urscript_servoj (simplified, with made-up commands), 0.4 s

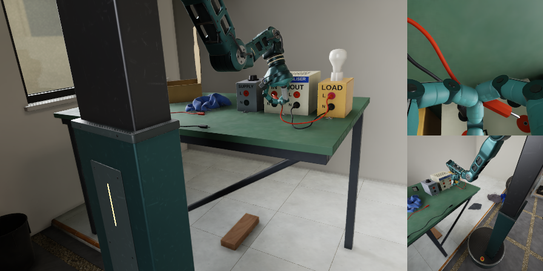R joints -4 27 78 -24 -112 -54, 567 10 69, 33 15 -93, 54 78 31, 0, tips 0 -6 133, 8 4 139, -9 5 138. Torso joints 804. Base. Camera -435 -523 305, 70 65 -30, 66 -74 -8
servoj([-0.0689, 0.4793, 1.3689, -0.4235, -1.9462, -0.9433])
rq_move(255)
set_thumb([0.000, -0.006, 0.133])
set_index([0.008, 0.004, 0.139])
set_middle([-0.009, 0.005, 0.138])
set_torso([0.804])
set_base([0.000, 0.000, 0.0000])

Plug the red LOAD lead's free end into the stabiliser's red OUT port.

servoj([-0.0007, 0.5346, 1.2789, -0.3013, -1.9481, -0.6836])
rq_move(233)
set_thumb([0.000, 0.004, 0.125])
set_index([-0.020, -0.011, 0.112])
set_middle([0.016, -0.010, 0.113])
set_base([0.000, 0.000, 0.0001])
